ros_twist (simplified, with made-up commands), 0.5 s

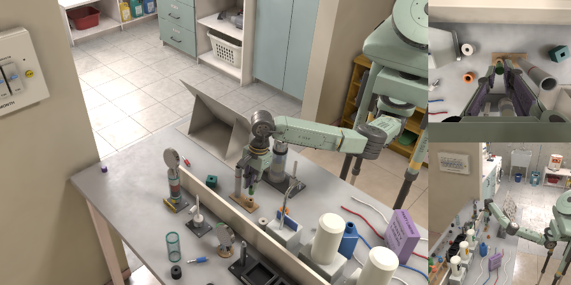R 818 -271 999, 10 -2 -99, -17 -99 0, 17. Base. Camera 1626 188 1944, -61 -47 -64, -60 80 -1

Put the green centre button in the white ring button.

twist: {linear: {x: -0.097, y: 0.001, z: 0.198}, angular: {x: 0.01, y: 0.00, z: -0.23}}
gripper: {position: 0.011}
cmd_vel: {linear: {x: 0.000, y: 0.000}, angular: {z: 0.000}}
